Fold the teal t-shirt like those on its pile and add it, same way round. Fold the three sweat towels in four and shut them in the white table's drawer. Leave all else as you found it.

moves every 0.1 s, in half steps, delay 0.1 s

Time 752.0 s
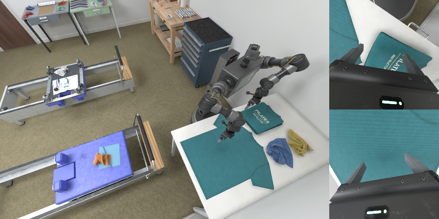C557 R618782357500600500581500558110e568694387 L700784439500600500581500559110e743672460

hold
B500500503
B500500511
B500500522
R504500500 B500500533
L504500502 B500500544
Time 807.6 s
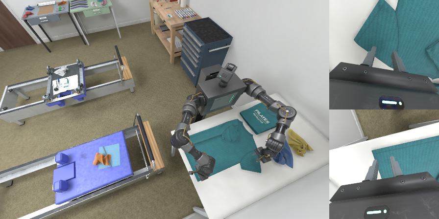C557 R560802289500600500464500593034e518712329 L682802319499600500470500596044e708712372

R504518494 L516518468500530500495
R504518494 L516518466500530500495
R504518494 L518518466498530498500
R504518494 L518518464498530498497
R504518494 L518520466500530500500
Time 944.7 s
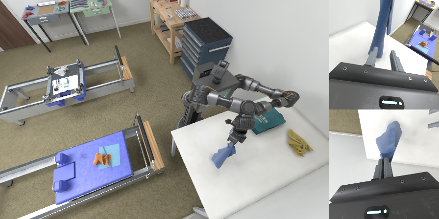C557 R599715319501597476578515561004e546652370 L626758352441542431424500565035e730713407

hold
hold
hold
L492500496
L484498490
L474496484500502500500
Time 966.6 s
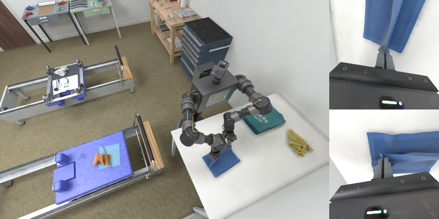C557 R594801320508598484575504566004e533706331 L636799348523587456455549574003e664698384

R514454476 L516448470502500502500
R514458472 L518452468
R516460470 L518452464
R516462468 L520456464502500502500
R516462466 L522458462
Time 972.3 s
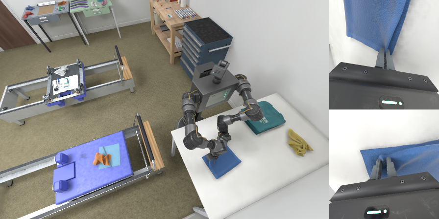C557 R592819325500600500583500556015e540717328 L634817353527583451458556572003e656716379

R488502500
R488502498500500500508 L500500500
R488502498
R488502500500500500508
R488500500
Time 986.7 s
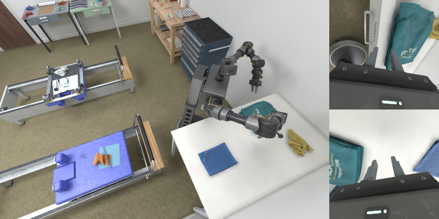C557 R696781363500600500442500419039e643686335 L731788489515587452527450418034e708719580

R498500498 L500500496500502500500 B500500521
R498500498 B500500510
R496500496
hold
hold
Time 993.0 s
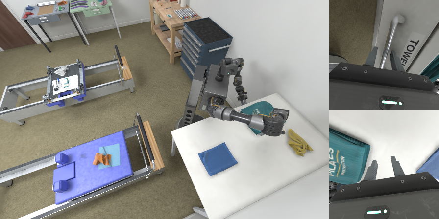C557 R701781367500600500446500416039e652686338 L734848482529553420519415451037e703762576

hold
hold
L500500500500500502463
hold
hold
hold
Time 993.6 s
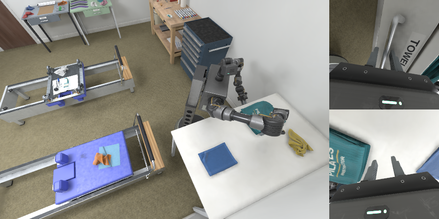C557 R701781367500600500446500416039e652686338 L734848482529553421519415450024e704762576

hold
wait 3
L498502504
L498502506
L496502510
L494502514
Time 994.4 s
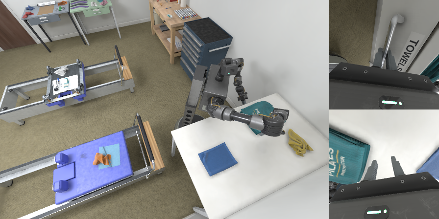C557 R701781367500600500446500416039e652686338 L734847482529553420519415450012e704762576

L494502518
L492502522
L490502526
L490502532
L488502534
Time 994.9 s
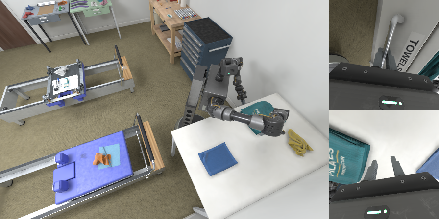C557 R701781367500600500446500416039e652686338 L733847486529553420519415451012e702761578

L486502540
L486502544
L484502546
L484502548
L484502550
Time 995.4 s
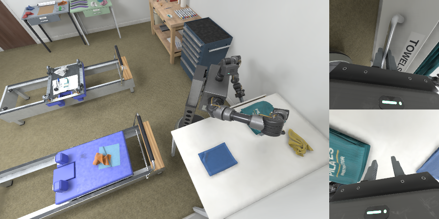C557 R701781367500600500446500416039e652686338 L730847495529553420519415451012e698759584

L484502552
L484502554
L484502554
L484502554
L486502552
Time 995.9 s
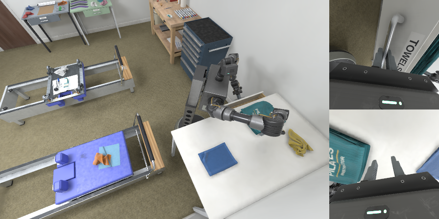C557 R701781367500600500446500416039e652686338 L725847506529553420519415451012e692756590

L486502554
L486502554502500498500
L486502554
L486502554
L488502552
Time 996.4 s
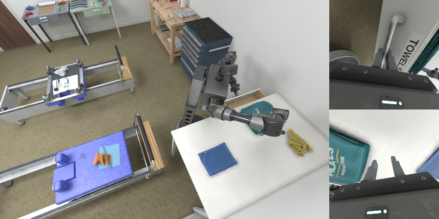C557 R701781367500600500446500416039e652686338 L721847518529553420519415451012e686753596

L490502548
L492502544
L494502538
L496502532
L500502524
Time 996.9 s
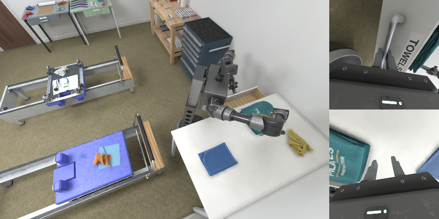C557 R701781367500600500446500416039e652686338 L717847527529552420519415451012e682751599

L502502516
hold
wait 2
L502502512
L500502516
L498502520
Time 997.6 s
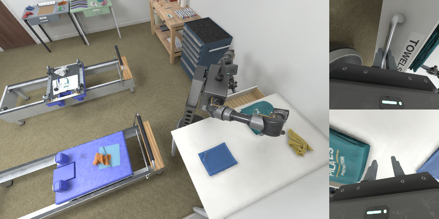C557 R701781367500600500446500416039e652686338 L717847528529553420519415451012e681751600

L498502520
L498502520
L498502520
L496502520
L496502520
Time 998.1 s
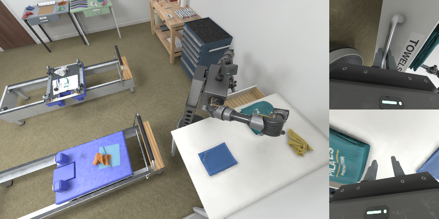C557 R701781367500600500446500416039e652686338 L716847531529553420519415451012e680750601

L496502520
L496502520
L496502520
L496502520
L496502520
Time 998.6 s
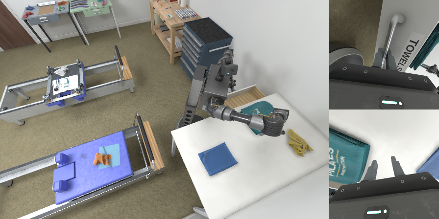C557 R701781367500600500446500416039e652686338 L714847534529553420519415451012e678749601

L496502518
L496502518
L496502520
L496502520
L496502520
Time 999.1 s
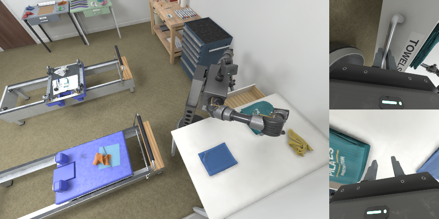C557 R701781367500600500446500416039e652686338 L713847537529552420519415451012e677749602

L496502520
L496502520
L496502520
L496502520
L496502520
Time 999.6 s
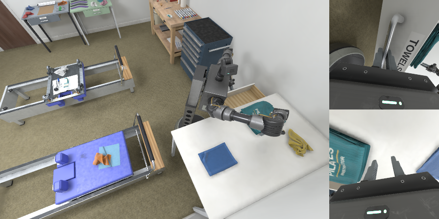C557 R701781367500600500446500416039e652686338 L712847540529552420519415451012e676748603

L496502518
L496502518
L496502520
L496502520
L496502520
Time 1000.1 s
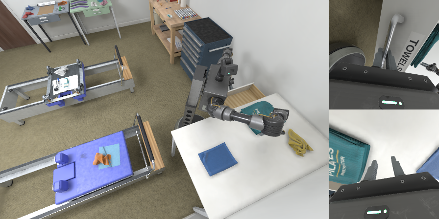C557 R701781367500600500446500416039e652686338 L711847543529552420519415451012e675748603

L496502520
L494502520
L496502520
L496502520
L496502520
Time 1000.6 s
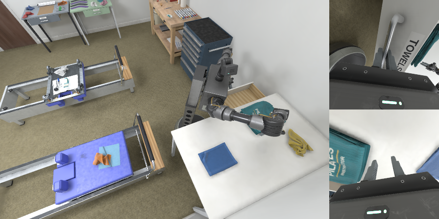C557 R701781367500600500446500416039e652686338 L710847546529552420519415451012e675747604

L496502520
L496502520
L496502520
L496502520
L496502520
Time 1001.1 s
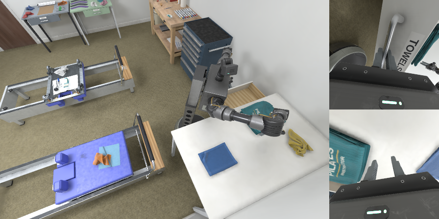C557 R701781367500600500446500416039e652686338 L709847549529552420519415451012e674747604

L496502518
L496502518
L496502520
L494502520
L494500520
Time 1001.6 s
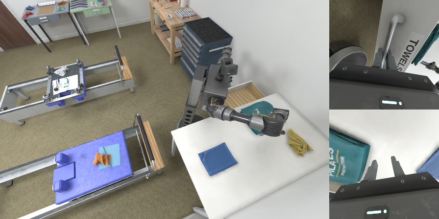C557 R701781367500600500446500416039e652686338 L708847552529552420519415451012e673747604

L496500518
L496500518
L496500518
L496500518
L494500518
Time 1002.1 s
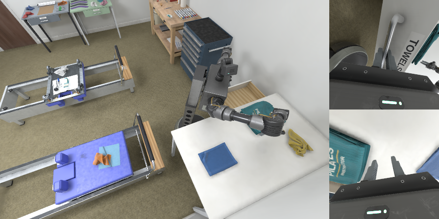C557 R701781367500600500446500416039e652686338 L707847555529553420519415451012e672747605

L494500520
L494500520
L494500518
L496500518
L494500518
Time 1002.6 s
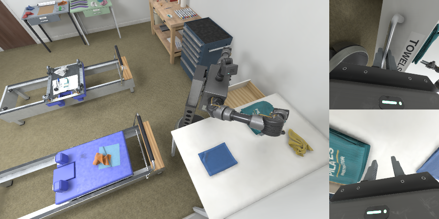C557 R701781367500600500446500416039e652686338 L705847558529553420519415451012e672747605

L494500518
L494500518
L494500518
L494500518
L494500518
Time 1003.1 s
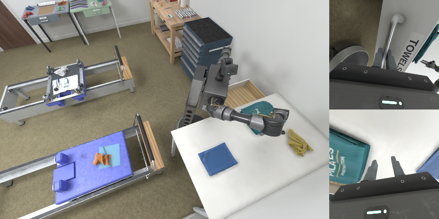C557 R701781367500600500446500416039e652686338 L704847561529553420519415451012e671747605

L494500518
L500500500500500500500
hold
hold
L500500502
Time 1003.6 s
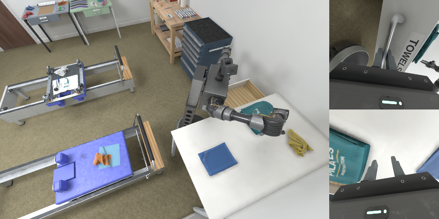C557 R701781368500600500446500416039e652686338 L704847561529553420519415451012e671747605

hold
hold
L500500502502500498524
hold
hold
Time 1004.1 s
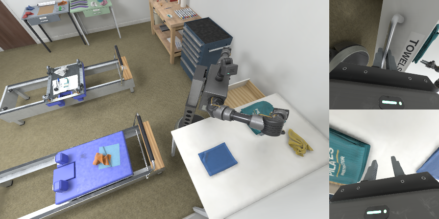C557 R701781367500600500446500416039e652686338 L704847561529553420519415451012e671747605

hold
hold
L500500500
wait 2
L494492516
L486482534500500502500
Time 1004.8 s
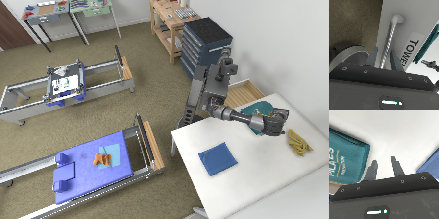C557 R701781367500600500446500416039e652686338 L704848562530553420518415450036e671747605

L482460546504500504500
L484438544510500504500
L490418532520500506500e430382528
L492408516526500510503e422372522
L492406506530500512500e432376508
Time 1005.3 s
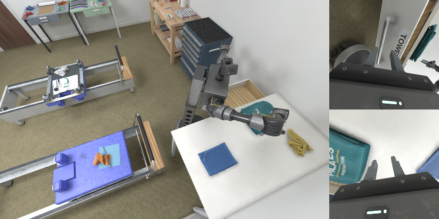C557 R701781368500600500446500416039e652685338 L701836571528559425521419445036e662731610

L494410498532498514500
L502416482530494518500
L508424464528490520500
L514430446528490520500
L514438438528490518500
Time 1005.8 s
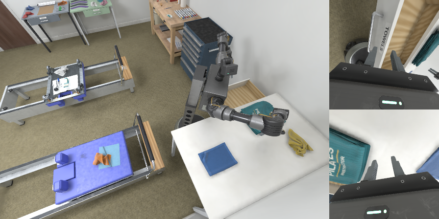C557 R701781367500600500446500416039e652686338 L701813568521580445534441427039e648704609

L516444432528488518500
L516452432526486518500
L518460430522480518500
L518468434518474514500
L514478448512478510500e554550500
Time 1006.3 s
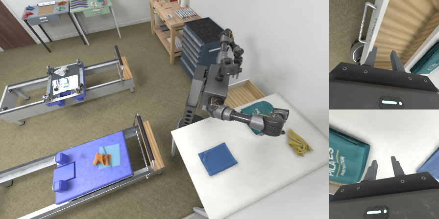C557 R701781367500600500446500416039e652686338 L705799551512594467552466421039e656700607

L510484462508484506500e544556502
L508488470506488504500e540558502
L506488472506488504500e544548496
L506490474506488506500e546532490
L506490476506486506500e546498478
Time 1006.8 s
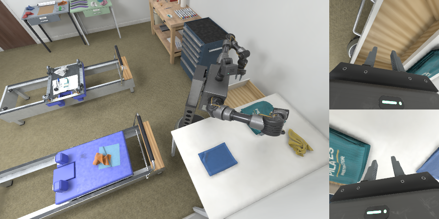C557 R701781368500600500446500416039e652685338 L707795541511597477565476428039e668713606

L506492470506488504500e548464470
L508490466506490504500e552438458
L506490466506490504500e550428450
L508490466504488506500e546432446
L510490456506484506500
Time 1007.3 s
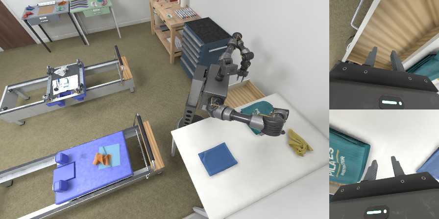C557 R701781367500600500446500416039e652686338 L709793534508598484574483434039e681703597

L512490438512478510500
L512492428514476510500e586430376
L512494436510478510500
L506498460506486506500
L502500486502494502500
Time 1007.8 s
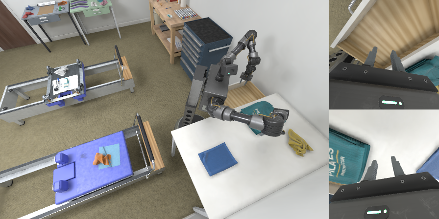C557 R701781367500600500446500416039e652686338 L712791519502600495585495448039e699686572

hold
hold
L500498500
hold
L500498502
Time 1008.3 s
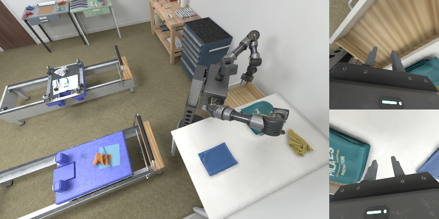C557 R701781367500600500446500416039e652686338 L713791517502600495587496450039e701684568

L502498508500498500500
L506496514498496498500
L508492518498494496500
L510490522498494496500e478496524
L510490526498492496500e474492524
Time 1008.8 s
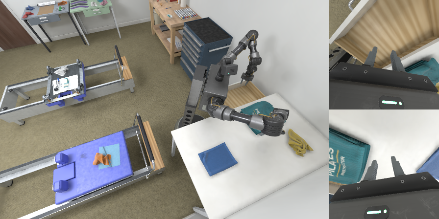C557 R701781367500600500446500416039e652686338 L714790519503600495588495452039e699685572

L512488530498490494500
L512488534498490494500
L512490536496488496500e464506540
L510492538494488496500e460506540
L508492538494488494500e456510546
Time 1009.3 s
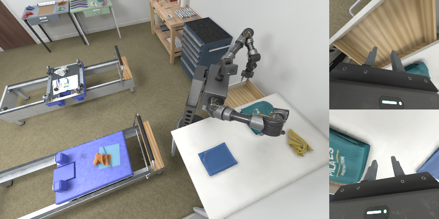C557 R701781367500600500446500416039e652686338 L716787527508599492591490460039e691685581

L506492538492488494500e454518548
L504496536490486496500e454526550
L502500532488488496500e454532548
L500506526488490498500e458540546
L500510520486490498500e460548544
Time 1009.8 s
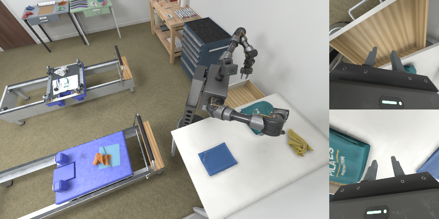C557 R701781367500600500446500416039e652685338 L718786537513598485594483472039e678690593

L498514514484492498500
L496518504484494498500
L496522494482496500500e476568534
L498524482482500500500e484576530
L500524472480504500500e492578520
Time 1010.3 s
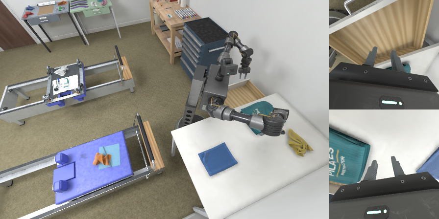C557 R701781367500600500446500416039e652686338 L717790539516595472596478481039e669705604

L500526462480506500500e498578516
L502524450480510500500e512582506
L502522440480514500500e524578498
L504518432482518500500
L504514424484520498500
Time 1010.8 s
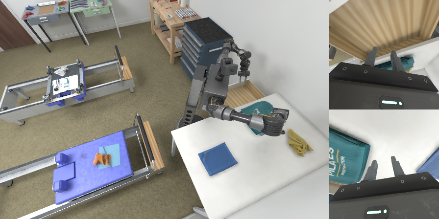C557 R701781367500600500446500416039e652685338 L718796528513588454594475478039e670726607

L502508420486522496500e548560476
L502502416486526496500e558548466
L504498414490530494500e564534460
L502496416492530492500e566528454
L502490420496530492500e566514452
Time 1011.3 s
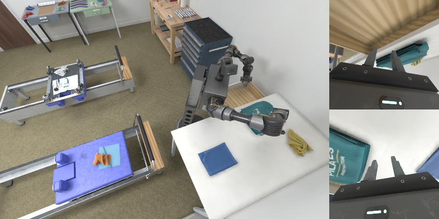C557 R701781367500600500446500416039e652686338 L719798507504581442587469461039e684740600

L500488424498532490500e568504446
L500484430500532488500e566492444
L500484436504532486500e564482442
L502482446506530486500e562466442
L502482452508530486500e558458442
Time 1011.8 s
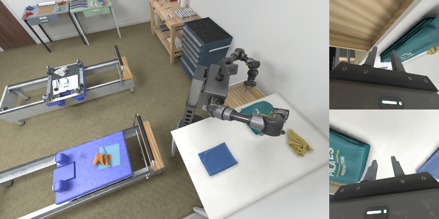C557 R701781367500600500446500416039e652685338 L719795488495581442569461439039e701741586

L504480460510528484500e548450446
L506480468512526482500e542448448
L510482474514524482500e538446450
L512482482514520484500e528444448
L514482486516518484500e524438454
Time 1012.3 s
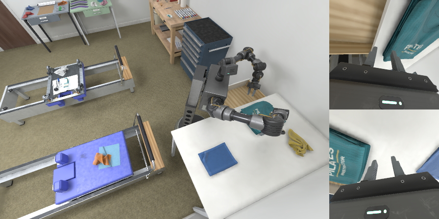C557 R701781367500600500446500416039e652685338 L721790478493587452545460421039e713728572

L514480492516518484500e518438458
L516480496514516484500e512444462
L516480500514514484500e508446466
L516482502514510486500e504448470
L516482504512508488500e500452472
